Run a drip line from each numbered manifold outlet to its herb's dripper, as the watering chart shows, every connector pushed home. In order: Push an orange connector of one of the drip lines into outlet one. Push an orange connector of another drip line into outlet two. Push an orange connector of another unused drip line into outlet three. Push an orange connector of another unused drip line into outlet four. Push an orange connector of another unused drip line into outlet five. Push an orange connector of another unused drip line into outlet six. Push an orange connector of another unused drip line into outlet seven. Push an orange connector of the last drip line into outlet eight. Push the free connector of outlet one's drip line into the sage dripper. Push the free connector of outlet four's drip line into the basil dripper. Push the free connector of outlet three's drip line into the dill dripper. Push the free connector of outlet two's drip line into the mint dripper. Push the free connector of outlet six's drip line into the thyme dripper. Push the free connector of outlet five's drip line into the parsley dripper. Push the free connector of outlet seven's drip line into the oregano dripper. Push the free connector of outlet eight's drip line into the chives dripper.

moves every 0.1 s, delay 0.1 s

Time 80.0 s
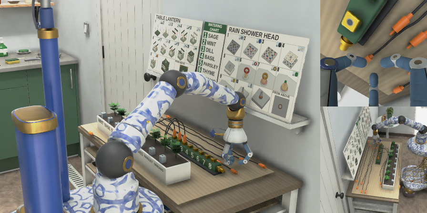C518 R575681626500599484575511565030t500477633i519511633m480512632e512590591

R498502499497497501500
hold
R501500500
hold
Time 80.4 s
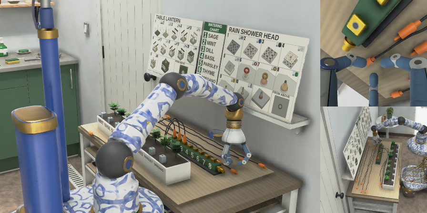C518 R574682626500598480572514568030t500477633i519511633m480512632e512593593

R501501499501501500500
R503506494501507499500
R506511490501513498500
R505512492500510499500
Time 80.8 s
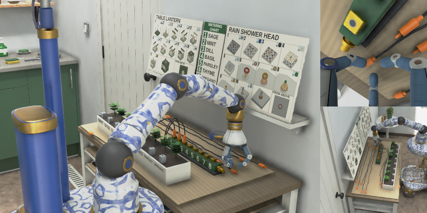C518 R575684624499598481576513563030t500477633i519511633m480512632e513593592

R502510497
R500508500
R500506500
hold
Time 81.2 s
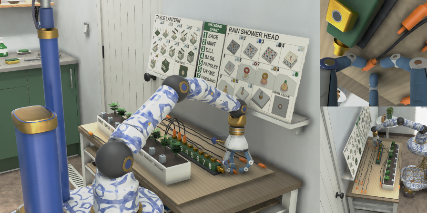C518 R576688623498598481580513559029t500477633i519511632m480512632e514595593

Ri501501501
R500502499500500500500
Ri502501502
hold
Rt500503500i499500502m502498500
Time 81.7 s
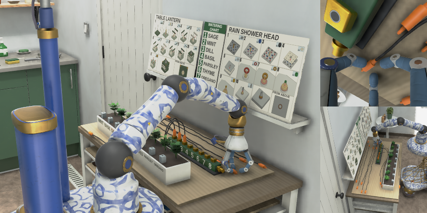C518 R576688623499598481580512559029t500477633i519511631m480512632e514595593

R499501499t500505500i497499501m504497500
Rt500505500
R500501499t500504500i496498501m504498500
Rt500504500i497498501m504498500
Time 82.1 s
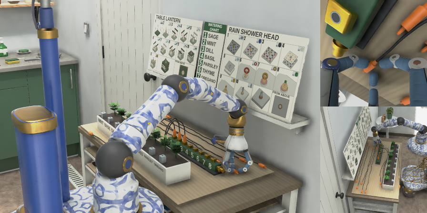C518 R576688623499598481580512559022t500481633i517510632m483509633e514595593

R500501499t500504500i497498501m504498500
R500502499t500498500i496498500m504498500
Rt500503498i495497498m505497497
R500503499t500510493i488493491m512492490
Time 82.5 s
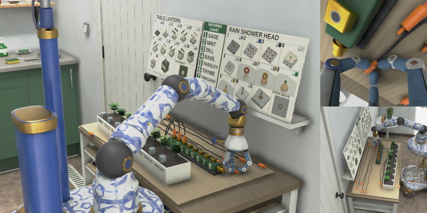C518 R576688623499598481580512559016t500484633i514508632m487508633e514595593

R500503499t500516489i482490484m518489483
R500503499t500517489i483489484m518487483
Rm513487486
R500502499i484489486m509487491
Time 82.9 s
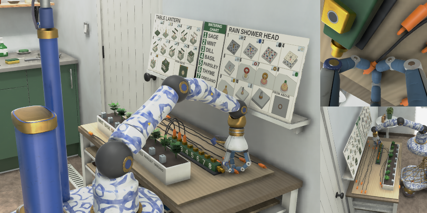C518 R576688623499598481580512559009t500484632i510507630m497509628e514595593

R500498499t500517488
R500493499
R500486502t500516489i485490487m507488492
R500481504t500512491i489493490m503490495
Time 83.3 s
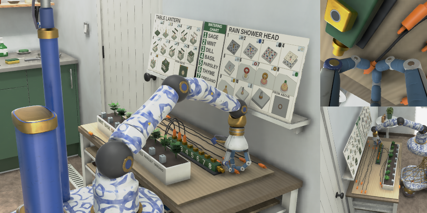C518 R576687623499598481580513559009t500484633i510507631m497509628e514595592

R500487503m502490495
R500495501t500513491
Ri489492490
hold
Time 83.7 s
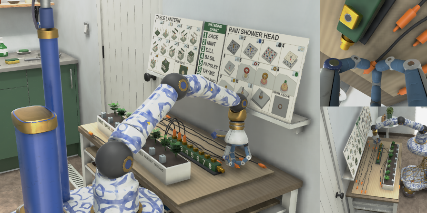C518 R576682624499598481580512559009t500484633i510507631m496509628e514593592

R499499501501500500500
R495492505504499503500
R490483510508499506500m502489496
R485474516512499509500
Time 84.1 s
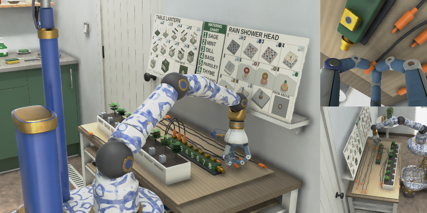C518 R575681625497599483579512559009t500484633i510507631m496509628e514592591

R480469520514498511500t500514490i488491489m503488495
R476468523516497512500
R474469524516497512500t500515489i487490487m505487494
R474471524516498512500t500517487i485489485m506486492
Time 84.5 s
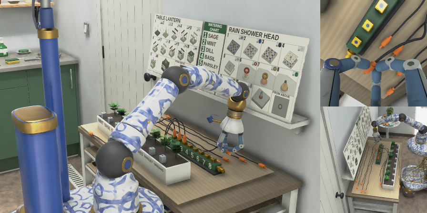C518 R566669633483599502576512564009t500484633i510507631m496509629e514585585

R473473525516498513500t500517486i484489484m507485491
R473477524516497513500
R473480523516497512500
R475484522516497512500
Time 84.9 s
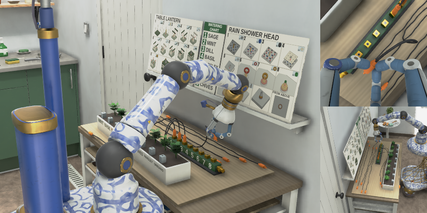C518 R555658644467592522571509569009t500484633i510507631m496509629e514580580

R476488521516497512500
R478493519516497513500e506502496
R479496517516497513500m506485492e508505497
R482501515516497513500
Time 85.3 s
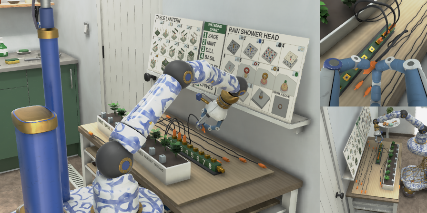C518 R544652654451578539567505574009t500484633i510507631m496509629e516579577

R485506513516497512500
R488510511516496512500
R490513509516496512500
R493516506516496512500t500518485i484488483m505485492
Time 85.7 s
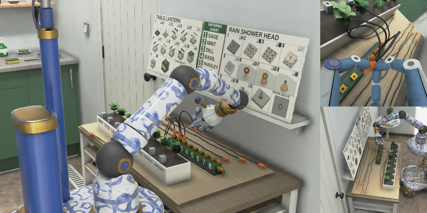C518 R536653660437557552563499578009t500484633i510507631m496509629e522584576

R495518504515496513500
R497518503515495513500
R499518502514495513500m504484493
R500513501512496511500t500516487i486489485m502485495
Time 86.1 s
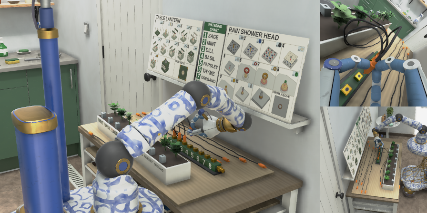C518 R534660662425533557558492581009t500484633i510507631m496509629e532598576

R500508500509497509500t500515488i487490487m500486497
R500503500505498505500t500514489i489492489m498487499
R500501500
hold
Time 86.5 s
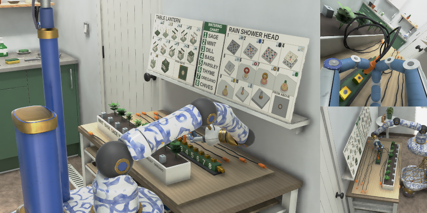C518 R534663662419515556555488583009t500484633i509507631m496508629e536611577

hold
hold
hold
hold
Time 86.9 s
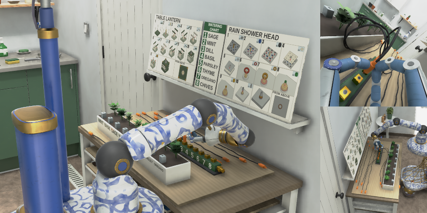C518 R534663662419515556555488583009t500484633i509507631m496508629e537611577

Rt501515488i490491489m497487499
hold
hold
hold
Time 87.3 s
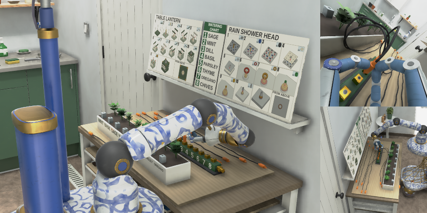C518 R534663662419515556555488583009t500484633i509507631m496508629e537611577

hold
R502505499494500501500
R503510499489500501500
R502510501492500501500
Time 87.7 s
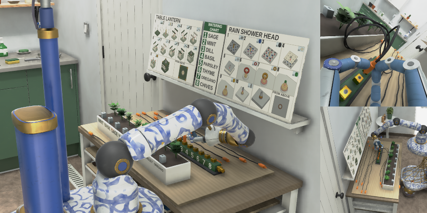C518 R534664662419517556555491583009t500484633i509507631m496508629e536611577

R499508502
R498506503
R498505502
R499505501
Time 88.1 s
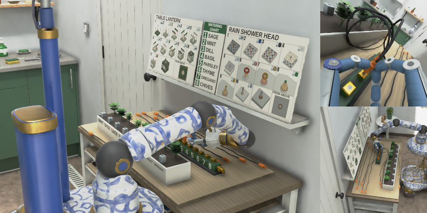C518 R534668663418520554555498584009t500484633i509507631m496508629e536614579

R500506500
hold
R500503500t501517486i488490488m499486497
Rt501518484i487489485m501485495
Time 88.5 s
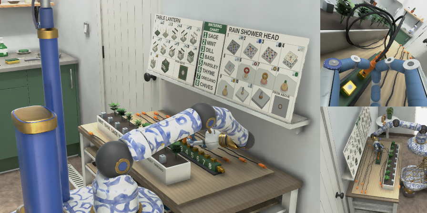C518 R534670663418520554555498584009t500484633i509507631m495508630e536615579

Rt501519483i485488483m503484493
Rt501518484
Ri485488484m503484494
R501505500
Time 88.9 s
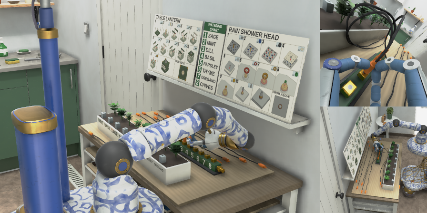C518 R534670663418520554555498584009t500484633i509507631m496508630e536615579

R501509499
R500510499
R501511500
hold
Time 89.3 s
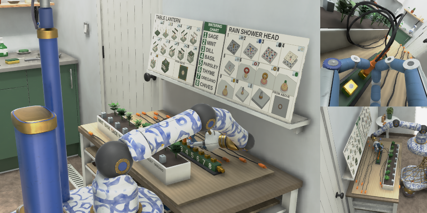C518 R534671663418520554555497584009t500484632i510506631m496508630e536616579

R501507500499500499500t500517488i483491485m511488486
hold
hold
hold
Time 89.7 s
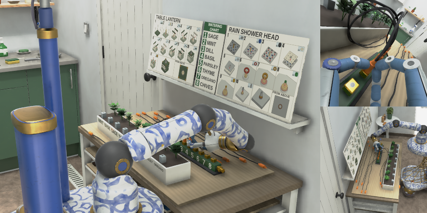C518 R534672663418520554555497584009t500484633i511506631m498508629e536617580

R500503501
R500500501
R500499501
R500497501
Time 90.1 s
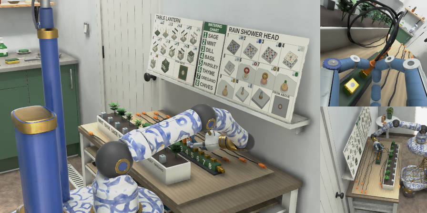C518 R534672663418520554555498584008t500483633i511506631m498508629e536616579

hold
hold
hold
R501499501t500509494i491495493m505494494
R501500501t500499500i499500500m501500500
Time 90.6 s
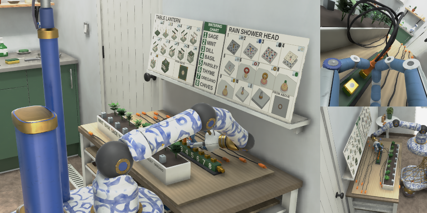C518 R534671663418521554555498584008t500484633i510506631m497508629e536616579

Ri501500500m499500500
R500500500t500498500i502501500m499501500
Rt500498500i502502500m498502500
Rt500498500i503502500m497502500
R500497500t500493500i507504501m488504502
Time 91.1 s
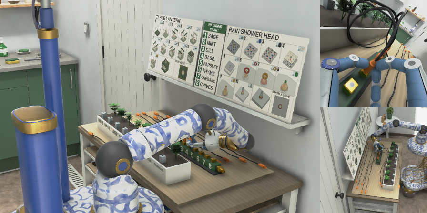C518 R534672663418520554555498584012t500481633i512507631m496509629e536616579

R501495498t500495500m487503503
R504492493t500498500m489502503
R507491489t500501500i503502501
R507491489497501497500t500502500m497500501
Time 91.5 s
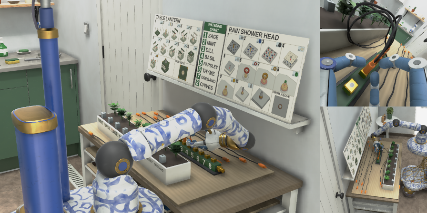C518 R535670662418520554555498584028t500475633i518510632m484512631e537614578

R505491491493502494500
R505488489490504490500
R507485487488505488500
R509483484487505487500m499500500e479456496
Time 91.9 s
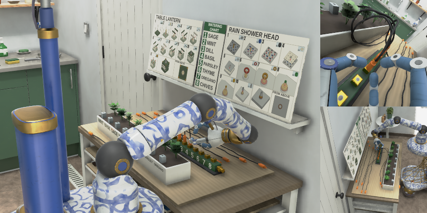C518 R537666657423532555558500582029t500477633i520511632m481512632e535604575

R509482484486505486500e476458497
R509482484486505486500
R509482484486505487500
R510483485486505487500
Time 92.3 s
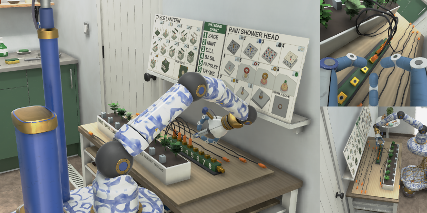C518 R542659651436556552565503576030t500477633i520511632m480512632e526586573

R510484486486505487500
R510486487487505487500
R509489489487505487500
R509493492486505486500
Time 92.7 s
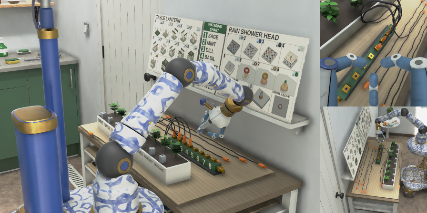C518 R546653644452576544572505570030t500477633i520511632m480512632e516575571

R509497494486505486500
R509502497486505487500
R509508500486505487500
R510516504486505486500
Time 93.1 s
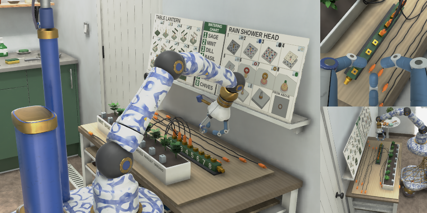C518 R551652641471591531578504563030t500477633i520512632m480512632e508571574

R511523507486505487500
R513532511486505487500
R515540513487505487500
R514538512490504489500
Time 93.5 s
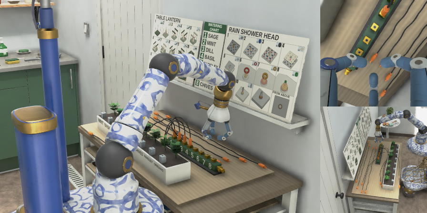C518 R557661643490599513583501556030t500477633i520512632m480512632e505575583

R511531509492503491500
R506519505
hold
hold
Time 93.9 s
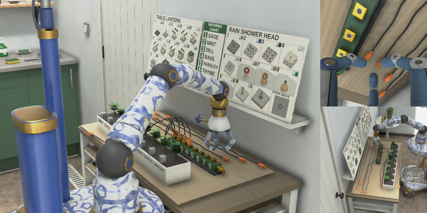C518 R562674647502600502585497553030t500477633i520512632m480512632e504585592

hold
Rt500508502i493496502m507496502
Rt500510502
Ri488493492m512493492
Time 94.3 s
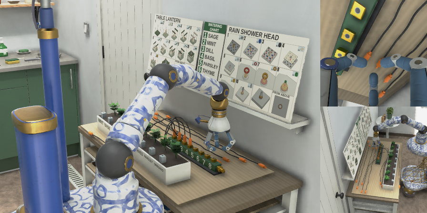C518 R562674647503600502585497553027t500479633i519511633m481511633e504585592

Rt500503501i488493491m512493491
Rt500500502i489493491m511493491
Ri490494490m510494490
Rt500499502i490495489m510495489
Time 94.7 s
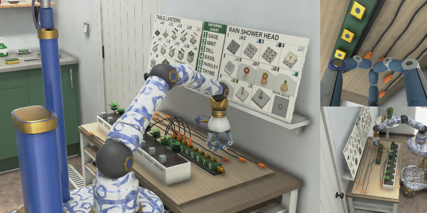C518 R562674647503600502585497553003t500487636i506502627m493503627e504585592

Ri489496489m511496489
Rt500499502i489498489m511497489
hold
Ri488499489m512498489
Rm512499489
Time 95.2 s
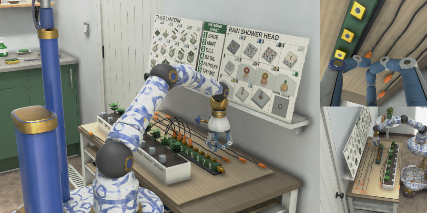C518 R562674647503600502585497553003t500485639i506498623m493498623e504585592

R501501501i488499489
R505510507
R508519512
R507519510m512499489
R503514504500501499500
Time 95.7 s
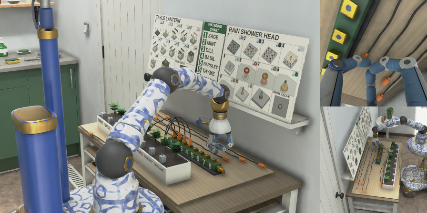C518 R563678649502600502585497553004t500485639i506497622m493498623e507590595

R500508499i488500489
R501505498
R503502496
R506501492
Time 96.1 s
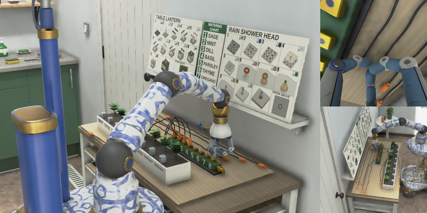C518 R564683650503600501585496552004t500485639i506497621m493498622e507592596

R510500487
R513499483
R514499481
R514500481
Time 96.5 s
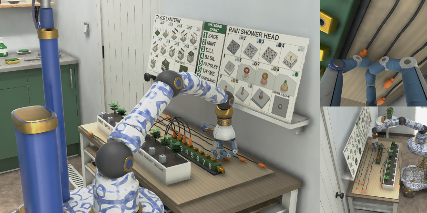C518 R568683645503600502585496552004t500485639i507497621m493498622e509591594

R514500482
R514500481e505497494
R514499481e505498495
R514499481
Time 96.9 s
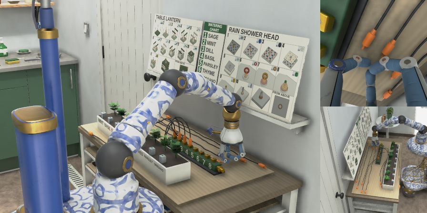C518 R574683637503600502585496552004t500485639i507497621m493498622e512589590

R514500481
R514500482
R511500485
R508499489
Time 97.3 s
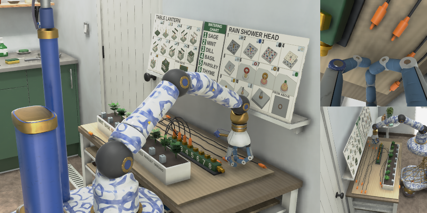C518 R580683629503600502585496552004t500485639i507497621m493498622e515589587

R504493495
R501487500
R499483502
R500482501
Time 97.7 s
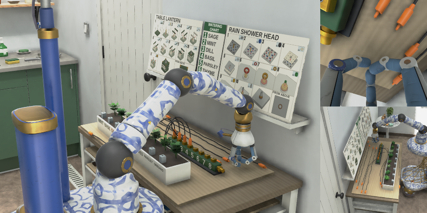C518 R582680627503600502585496552004t500485639i507497621m493498622e516587586

R500488500
hold
hold
hold
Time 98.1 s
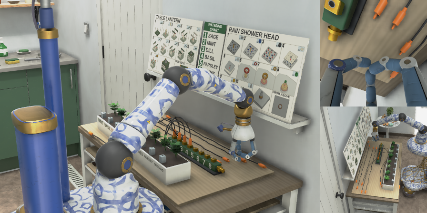C518 R582676627503600501585496552004t500485639i507497621m493498622e515586585

R497503498497499500500t500499494i508508510m492508510
R493506496494498501500t500493495i514511511m487511511
R491508495493498501500t500492496i514511510m487510509
R492508495493498500500t500494498i508508504m492508503
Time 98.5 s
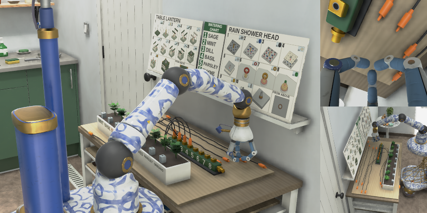C518 R580677626503600496584500554018t500481634i515505630m485506631e515587586

R492508496492498500500
R493507496493499500500
R495505498496499500500
R498502498
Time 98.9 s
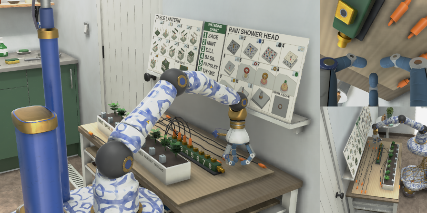C518 R577680624503599487583505555029t500477632i519511632m480511632e513589589

R500500499499500500500
hold
hold
R493493511502501500500
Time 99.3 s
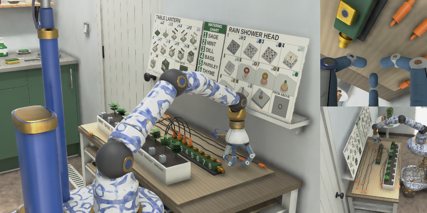C518 R577681623503599485583506555030t500477632i519511632m480512632e513589590

R486486522505501500500
R482487528506501500500
R482492527506501500500
R483497527506501500500
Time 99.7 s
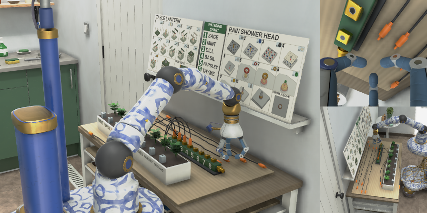C518 R571676633503600492584502554030t500477632i519511632m480512632e510587590

R483499527506501500500
R483500527506501500500
R483501525505501500500
R490500516503501500500
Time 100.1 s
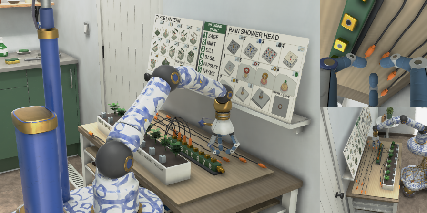C518 R564676644503600500585497553030t500477632i519511632m480512632e506586592

R497500506
R500500500
hold
Rt500507503i493496502m507496502
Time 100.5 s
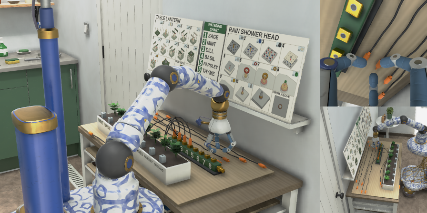C518 R562676647503600502585497553030t500477632i519511632m480512632e505586593

Rt500510502
Rt500509502i488493492m512493492
Rt500504501i488493491m512493491
Rt500501502i489494491m511494491
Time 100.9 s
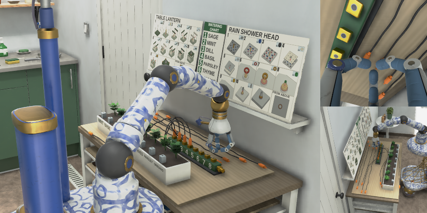C518 R562676647503600502585497553008t500487635i510505630m490506629e505586593

Ri490494490m510494490
Rt500499502i490495489m510495489
Rt500499502i489496489m511496489
Ri489498489m511497489
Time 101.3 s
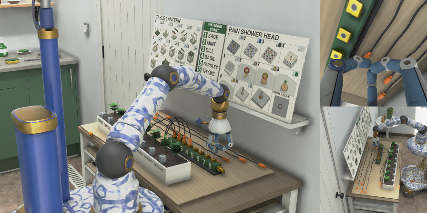C518 R562676647503600502585497553002t500486637i506499624m493500624e505586593

Rt500499501
Rt500499501i488499489m511498489
hold
Ri488499489
R500501501m512499489
R500510505498500503500
R500519509497500506500i488500489
R501520507498500505500
